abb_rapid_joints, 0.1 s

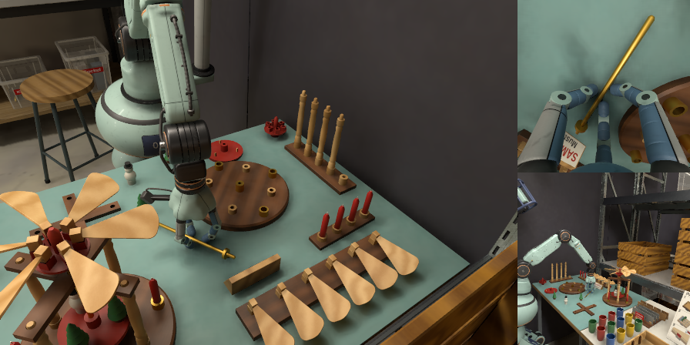R joints 11 36 96 2 39 -131, 495 -102 816, 0 -1 -100, -48 88 -1, 23, tips 0 -19 148, 17 10 148, -18 10 148. Torso joints 236. Base. Camera 1016 -296 1432, -65 44 -62, 54 84 4
MoveAbsJ [10.7,36.3,95.8,1.8,38.6,-130.6], vmax, fine, tool0;
g_MoveTo 23.4;
Set_thumb [0.0,-18.7,148.5];
Set_index [16.8,9.9,147.6];
Set_middle [-18.0,10.5,147.6];
Set_torso [236.3];
Set_base [0.0,0.0,0.0];

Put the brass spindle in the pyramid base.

MoveAbsJ [10.7,36.5,95.7,2.0,38.7,-130.7], vmax, fine, tool0;
g_MoveTo 13.9;
Set_thumb [0.0,-10.7,147.5];
Set_index [11.8,6.9,147.6];
Set_middle [-15.6,9.3,147.5];
Set_base [-0.2,0.1,0.0];
